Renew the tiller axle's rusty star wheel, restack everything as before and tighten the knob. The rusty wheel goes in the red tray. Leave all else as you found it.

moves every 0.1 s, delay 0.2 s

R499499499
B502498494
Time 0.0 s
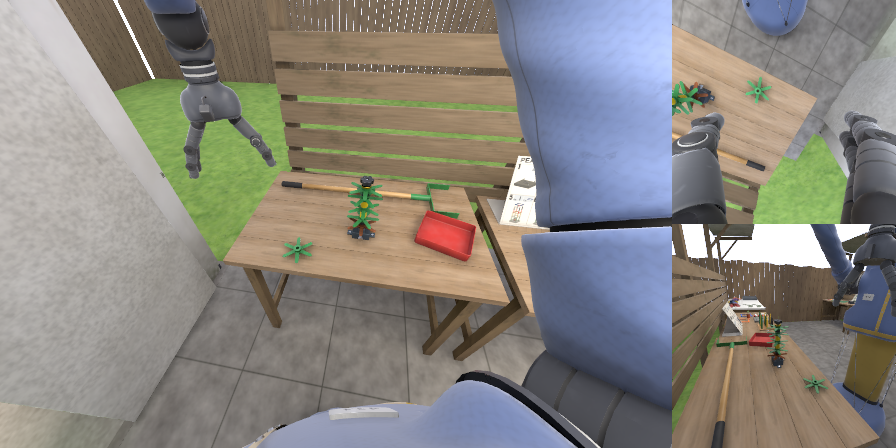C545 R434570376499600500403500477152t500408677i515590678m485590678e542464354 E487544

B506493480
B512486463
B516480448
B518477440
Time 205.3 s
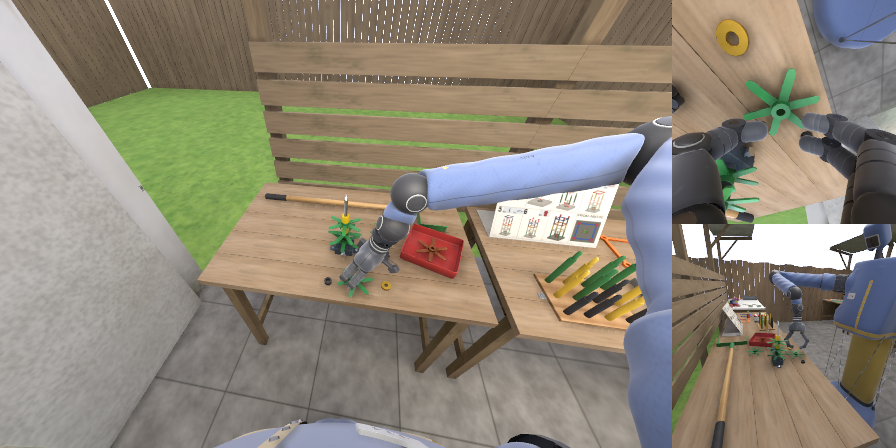C543 R515657358472595513437491423038t500469659i515530660m485530661e642545343 E501543

R498516499500492500500
R499517499e501512500
R499514500e501510500
R499510499500499500500e502509499
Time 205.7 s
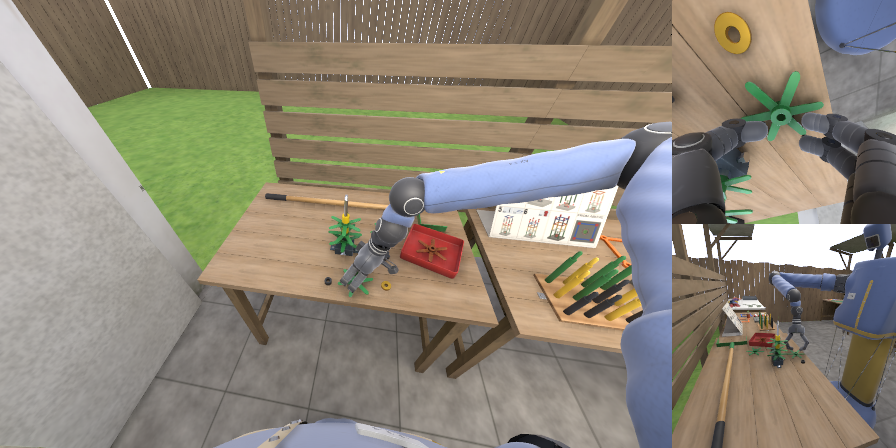C543 R515662358471595510443491418038t500469659i515530660m485530661e642548344 E501543

R500507499t500506500i500495500m500495500e502506499
R500503499t500507500m500494500
Rt500505500i500495500m500494499
R499500499500501500500t500499500i500495500m500494499
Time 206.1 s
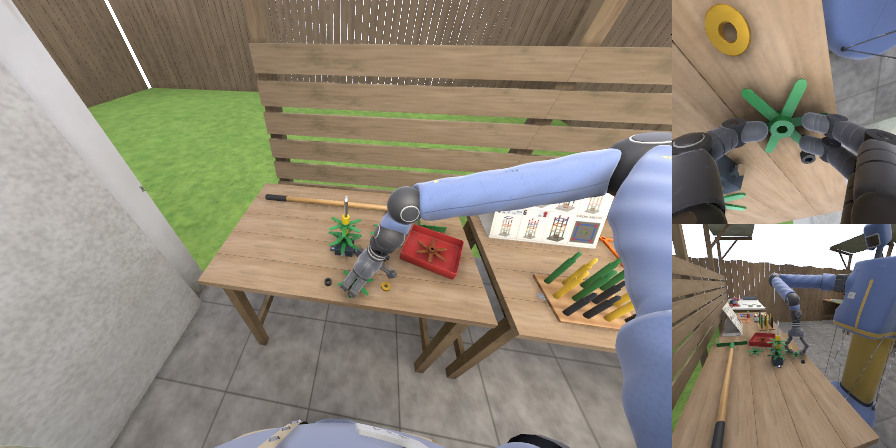C543 R515668358471595509444491417036t500470658i515529660m485529661e641552344 E501543

Rt500496500i500495500m500494499
R499499499i500495500m500495500
Ri500495500m500495500
Ri500495500m500495500
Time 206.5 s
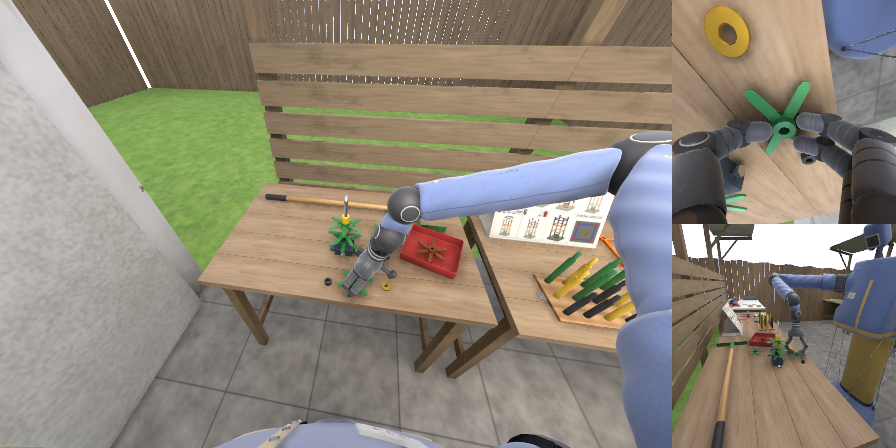C543 R515668358471595510444491418026t500474658i515523660m485522660e641552344 E501543

Ri500495500m500495500
Ri500501500m500495500
Ri500501500m500495500
Rt500505500i500498499m500499499
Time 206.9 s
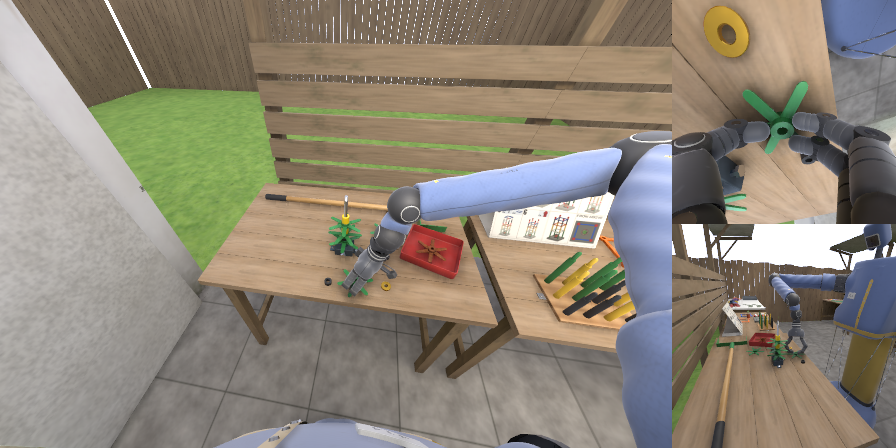C543 R515668358471595510444492418023t500471658i515518660m485516660e641552344 E501543

Rt500510497i500493497m500495496
Rt500515495i500489495m500491494
Rt500515494i500488494m500488493
Rt500515494i500487494m500487493
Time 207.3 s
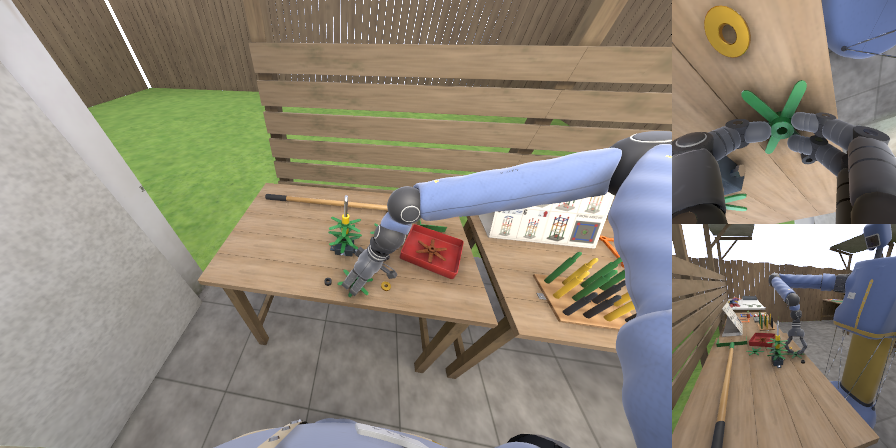C543 R515668358471595510444492418020t500474658i515518660m485516660e641552344 E501543

hold
R499499499
R499496499m500486493
R499491499
R499482500t500512494i500488494m500488493
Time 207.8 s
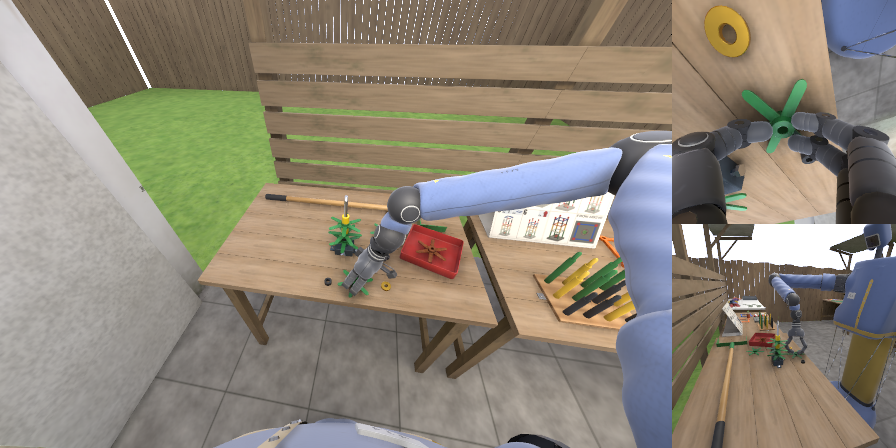C543 R515667358472595510444492418019t500475658i515518660m485516661e641551344 E501543

R499471500m500488493
R499459499500502500500e505474494
R499450500500504500500t500514493i500487494m500487492e504466493
R498444502500505500500e503462492
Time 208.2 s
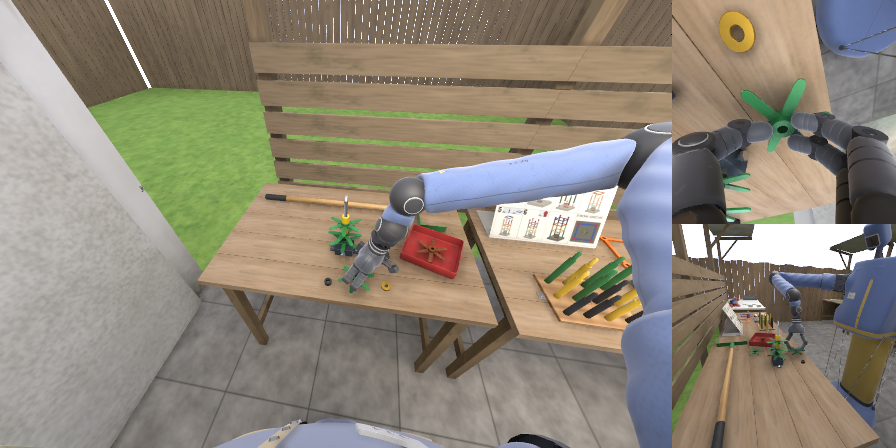C543 R515659358471595510444491418018t500475659i515517660m485515661e642547343 E501543

R497443505500505500500e501463492
R497445509500505499500i500487493e500466493
R496445513500505499500e499467493
R494446518500504500500e496469493
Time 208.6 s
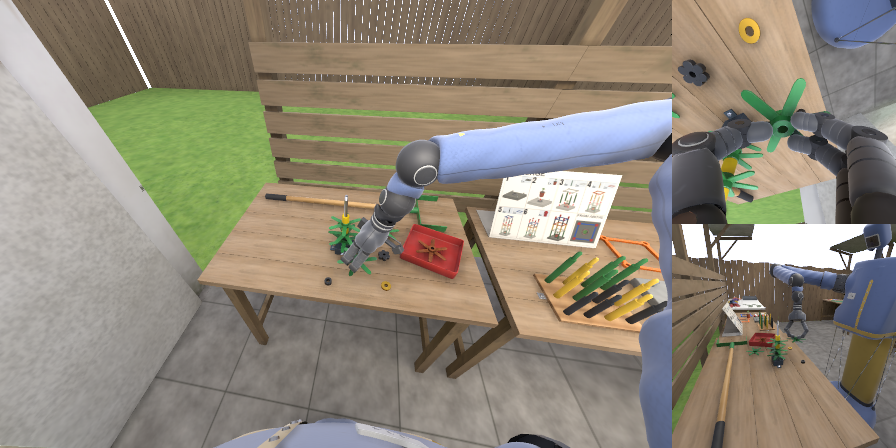C543 R514636360472595512438492422018t500475659i515517661m485515661e642531341 E501543

R492448522500504500500e495470494
R491451526500505500500e493472496
R491452529500505500500e490475498
R491456534500505499500e488479501
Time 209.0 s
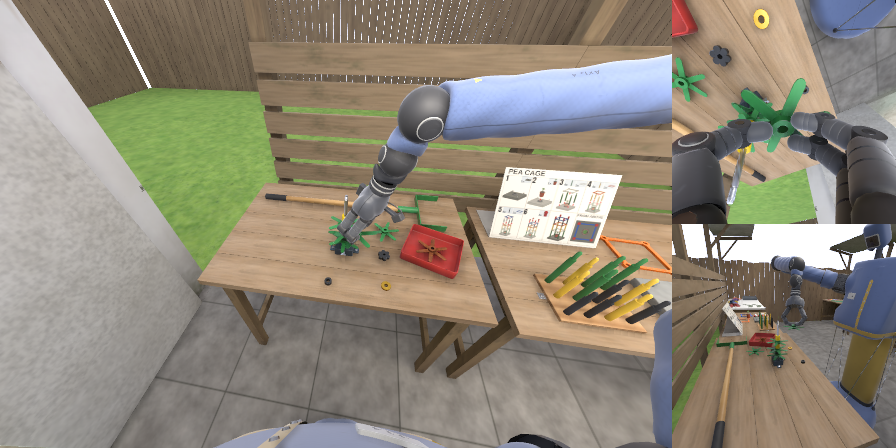C543 R512614368473595514433492426018t500475659i515517661m485515661e640517338 E501543

R490461537500505500500e485482503
R489470540500506500500e483486506
R490480540501507500500
R492496532501508499500
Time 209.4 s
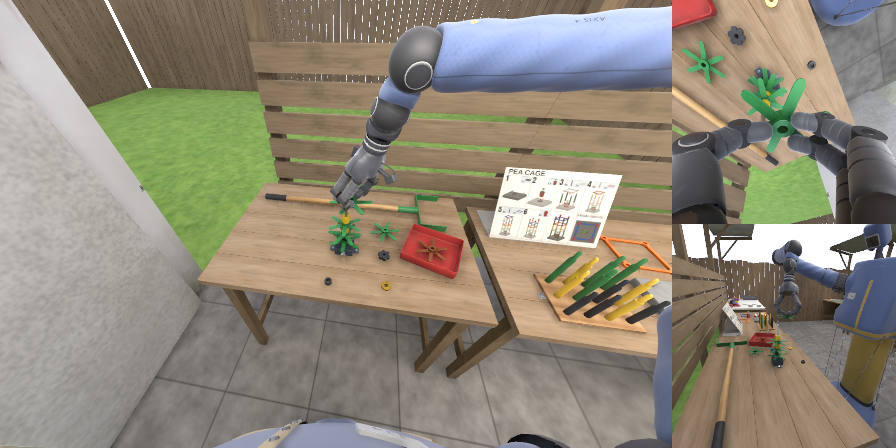C543 R509596383474595515427491432018t500475659i515517661m485515661e635507339 E501543

R495509522501507499500
R497513510501505500500
R499510502
hold
